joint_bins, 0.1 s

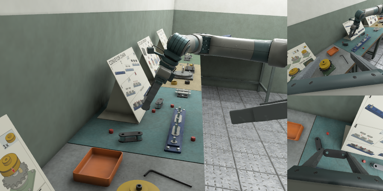R joints 89 22 -85 103 -112 89 75, 672 -37 121, 40 3 -92, 8 -100 0, 92. L joints 75 127 -65 139 135 -32 139, 384 433 305, 77 -46 -44, -56 -82 -12, 128. Torso joints 664. Base. Camera 512 938 488, 17 -93 -32, -98 -19 6

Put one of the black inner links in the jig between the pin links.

128 133 129 144 128 133 141 164 128 128 128 128 128 128 128 255 128 128 128 128
